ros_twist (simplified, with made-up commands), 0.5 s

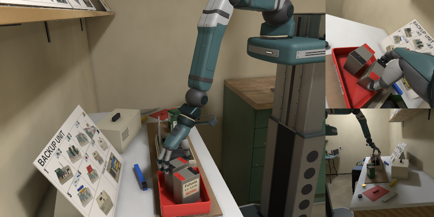R 587 278 104, -1 4 -100, 92 38 0, 74, tips 15 2 124, 21 91 125, 4 91 125. Camera 785 1007 587, -20 -92 -35, -97 23 -5

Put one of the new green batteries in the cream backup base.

twist: {linear: {x: -0.001, y: -0.003, z: 0.034}, angular: {x: 0.00, y: 0.00, z: 0.00}}
gripper: {position: 0.084}
thumb: {thumb_x: 0.000, thumb_y: 0.003, thumb_z: 0.000}
index: {index_x: 0.000, index_y: 0.000, index_z: 0.000}
middle: {middle_x: 0.002, middle_y: 0.000, middle_z: 0.000}
